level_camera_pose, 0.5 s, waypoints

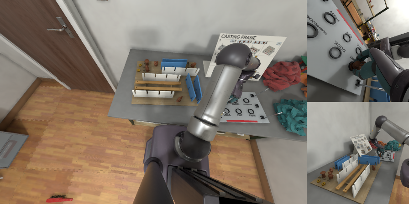R 502 629 340, -31 95 1, -4 0 -100, 20, tips 15 30 124, 24 65 125, 6 66 125, -10 43 56, -22 42 51. Base. Camera 671, 0 90 44, 100 0 0
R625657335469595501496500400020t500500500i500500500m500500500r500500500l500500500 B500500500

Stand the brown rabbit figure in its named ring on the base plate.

R625658335469595501496500400033t500492500i500507500m500508500r500499502l500499501
